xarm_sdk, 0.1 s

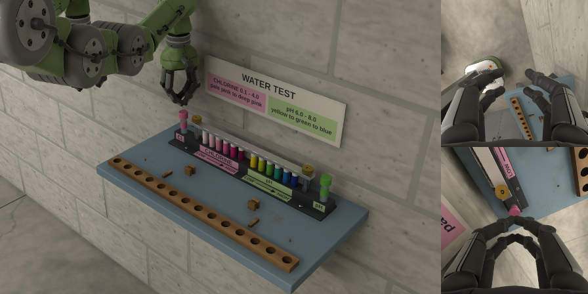R 639 44 120, 0 0 -100, -90 43 0, 0, tips 19 -5 146, 18 5 146, -18 5 145, -18 -4 145. L 495 244 155, 0 0 -100, 94 -34 0, 34, tips 19 25 147, 18 -25 147, -18 -25 147, -18 25 147. Base. Camera -230 -861 770, 63 56 -54, 66 -75 1
right.set_servo_cartesian([639.1, 43.6, 120.5, -180.0, 0.0, -115.2])
right.set_gripper_position(0)
right.move_thumb(18.9, -4.6, 145.6)
right.move_index(18.4, 4.6, 145.7)
right.move_middle(-18.4, 5.3, 145.5)
right.move_ring(-18.4, -3.9, 145.3)
left.set_servo_cartesian([494.8, 244.2, 154.6, -179.9, 0.1, 70.2])
left.set_gripper_position(229)
left.move_thumb(18.7, 24.9, 146.9)
left.move_index(18.4, -25.1, 146.9)
left.move_middle(-18.4, -24.8, 146.5)
left.move_ring(-18.4, 24.7, 146.5)
base.move(0.0, 0.0, 0.0)

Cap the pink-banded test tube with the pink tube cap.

right.set_servo_cartesian([621.1, 43.7, 144.1, -180.0, 0.0, -115.6])
right.set_gripper_position(138)
right.move_thumb(18.9, -24.0, 146.0)
right.move_index(18.4, 23.4, 146.5)
right.move_middle(-18.4, 22.8, 146.4)
right.move_ring(-18.4, -23.6, 146.2)
left.set_servo_cartesian([494.4, 244.2, 154.6, -179.9, 0.0, 70.2])
left.set_gripper_position(227)
left.move_thumb(18.8, 25.4, 146.7)
left.move_index(18.4, -25.4, 147.1)
left.move_middle(-18.4, -24.4, 146.6)
left.move_ring(-18.4, 25.0, 146.6)
base.move(-0.1, -0.1, 0.0)
